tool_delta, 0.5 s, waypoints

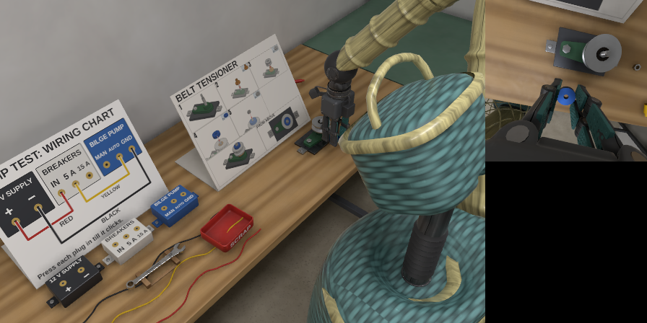R 213 945 1100, 0 100 0, 75 1 66, 26. Base. Camera 1874, -4 69 73, 100 6 0

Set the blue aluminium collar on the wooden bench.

R497499558500500500474 B500500500
